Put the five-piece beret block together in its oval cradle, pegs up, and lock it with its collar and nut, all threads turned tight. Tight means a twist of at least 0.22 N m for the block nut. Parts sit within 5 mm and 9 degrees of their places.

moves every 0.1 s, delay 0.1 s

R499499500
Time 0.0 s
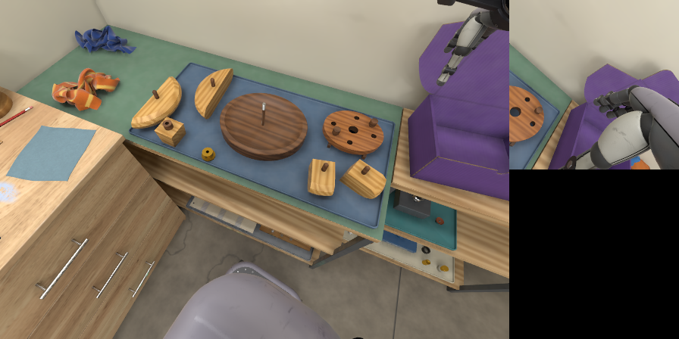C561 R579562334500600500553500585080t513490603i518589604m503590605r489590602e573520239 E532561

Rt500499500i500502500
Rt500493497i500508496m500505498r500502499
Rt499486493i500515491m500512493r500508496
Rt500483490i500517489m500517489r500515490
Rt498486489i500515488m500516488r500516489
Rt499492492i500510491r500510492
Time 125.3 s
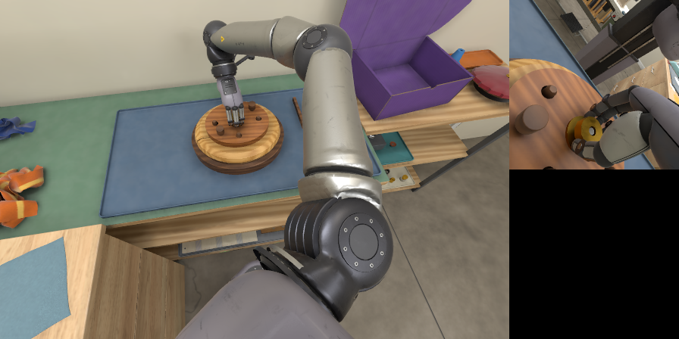C561 R483623359500600500526500403025t512521604i518558605m503559605r490554602e522557330 E455561

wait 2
R499499498501504500500
R499499498501507500500
R499499498500513500500
R498499498500518500500
R498499498500522500500
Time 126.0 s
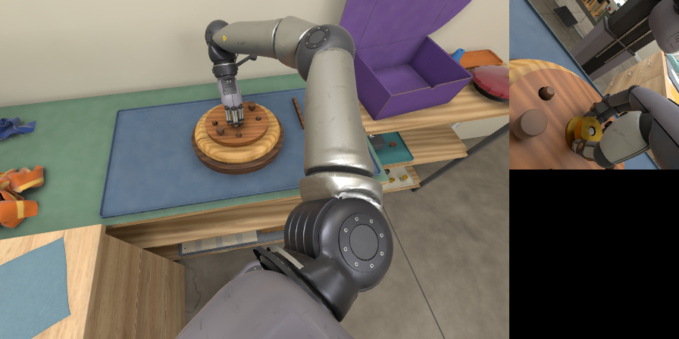C561 R483623358500600500517500402025t511521604i518558605m504559605r490553602e523557330 E455561

R498499498500523501500
R498498498500523501500t508531487
R498498498500523501500
R498498498500523500500
R498498498500522500500t512531488
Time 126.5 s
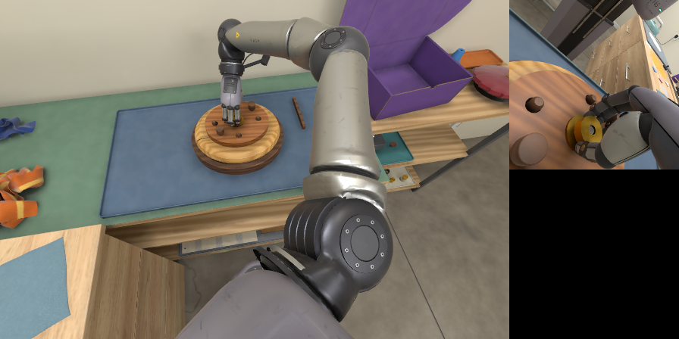C561 R483623358500600500486500401024t507522604i519557605m504559605r490553602e529557330 E455561

R498498498500519500500t514531487
R498498499500514500500
R498498499500511500500t517531487i498482494
R499499499500499500500
Rt519531487
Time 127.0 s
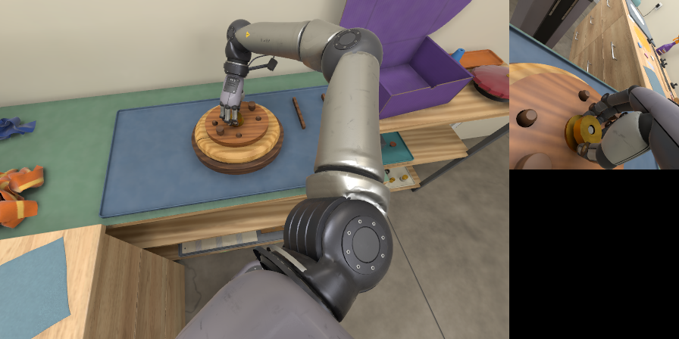C561 R483623358500600500465500406023t505522603i520557605m504559605r490553602e534558329 E455561

hold
Rt519532486i496481494m499490497
hold
R500499498501502500500
R500499497501508500500t520532485i498480493
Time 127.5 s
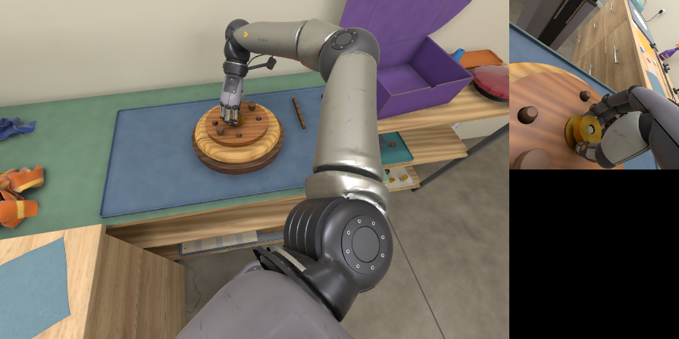C561 R483623358500600500470500405024t507521604i518558606m503558605r490553602e533558329 E455561

R501498497501516500500
R501498497500522500500
R501498497500524501500
R501498497500520501500
R501499497500515500500
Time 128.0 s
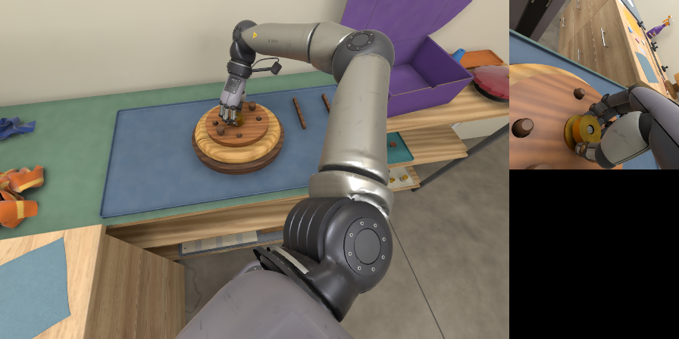C561 R483623358500600500450500413024t506521604i519557605m503558605r490553602e539558328 E455561

R500498498500495500500
hold
hold
hold
hold
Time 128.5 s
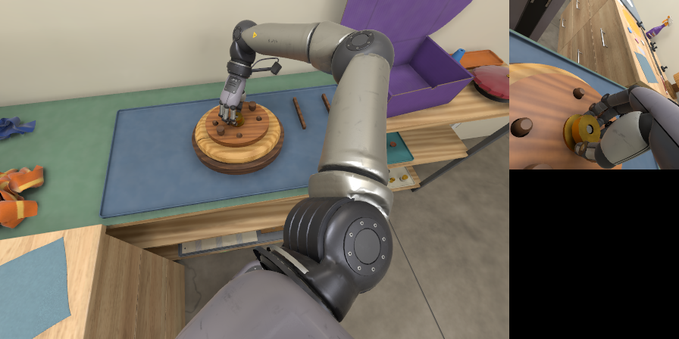C561 R483623358500600500453500412024t507521604i519558606m502557605r490553602e538558328 E455561

R502498497500507500500
R503498496500513499500
R503498496501518499500
R503498496501518500500t520534485i497479492m500492497
R502498496500514500500
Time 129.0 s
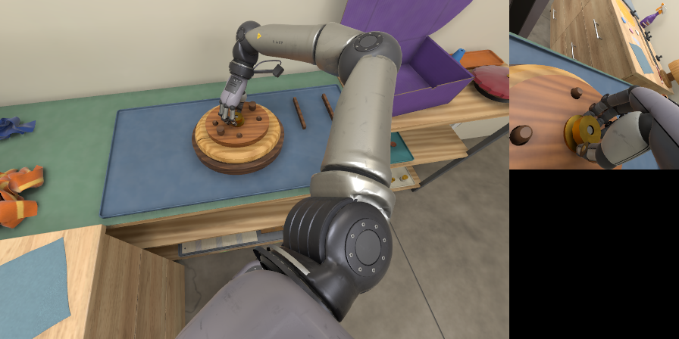C561 R483623358500600500443501418023t505521603i519557605m502558605r490553602e541558327 E455561

R502498497
R500498498500499500500
hold
hold
hold
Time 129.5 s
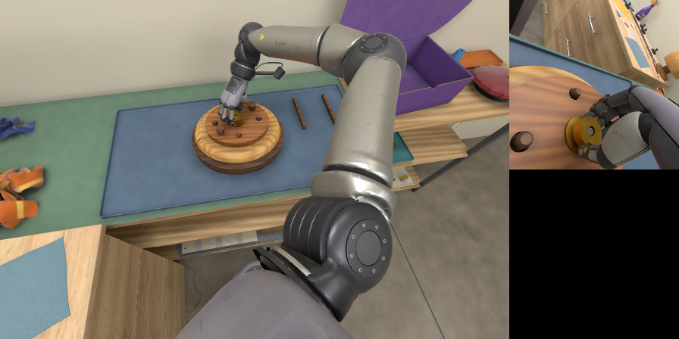C561 R483623358500600500440500420023t503521603i518557605m501558605r490553602e543558326 E455561

hold
Rt518528490i499484495m501494498
R501496498t509511498i499494498m500498499
R501487498t500499500i500501500m500501500r500501500
R501477497t500498500i499502500m500502500r500502500
R500463495t501497500i499503500m500503500r500504500
R501455491t501497500i500503500m500504500r500505500
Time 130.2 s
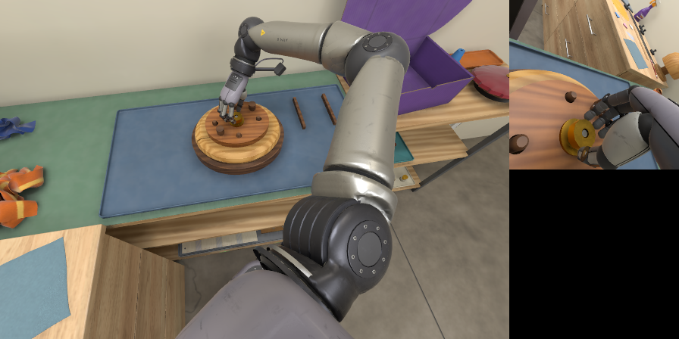C561 R483617357500600500440500420028t503519603i518560605m501560605r490555602e544557326 E455561

R502451483t504489500i500510500m500510500r500513500
R503451475t507486501i500514500m501513500r500514500
R504456470t507489501i500510500m502509500r500513500
R504462471t505495501r500508500
R503472476t503499500
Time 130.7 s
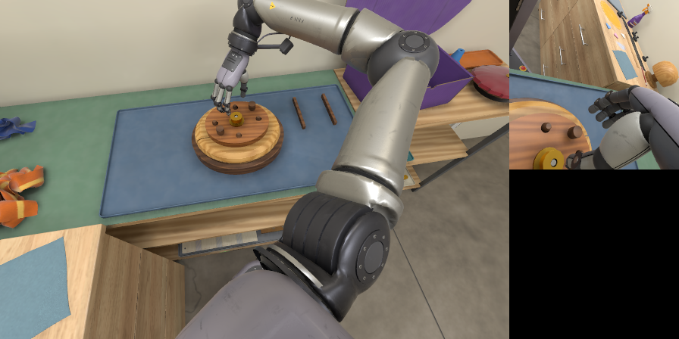C561 R484599350500600501439501421055t510505604i518573606m503573605r489572602e551555323 E455561

R502480482
R501488489
R500494495t501500500
hold
hold
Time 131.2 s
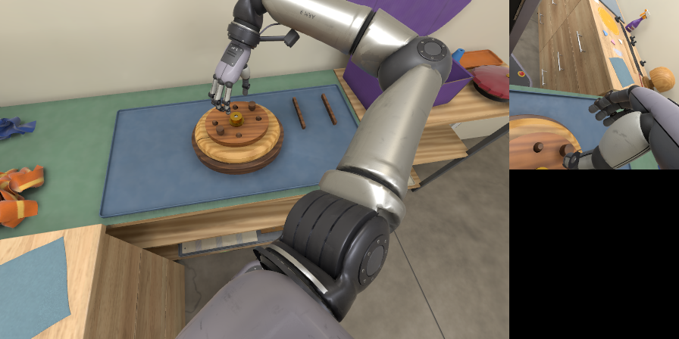C561 R485593344500600501439500421056t512505604i518573605m503573605r489574602e555556321 E455561

hold
hold
hold
hold
hold
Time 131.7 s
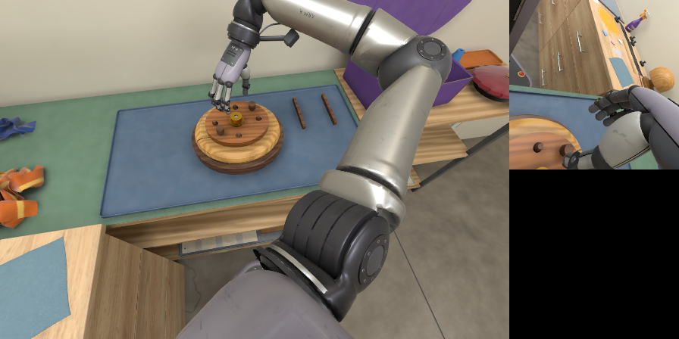C561 R485593344500600500439500421056t512505604i518573605m503573605r489574602e555556321 E455561

hold
hold
hold
hold
hold
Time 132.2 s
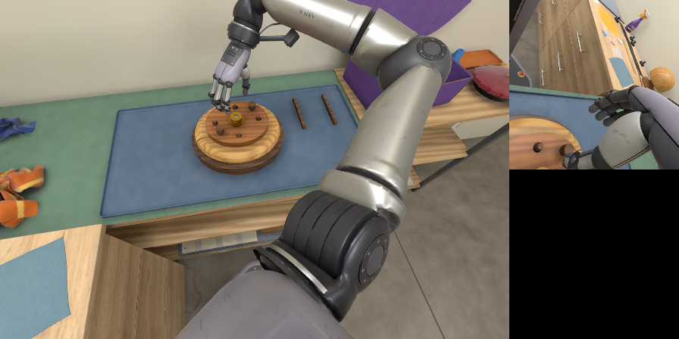C561 R485593344500600500439500421056t512505604i518573605m503573605r489574602e555556321 E455561

done
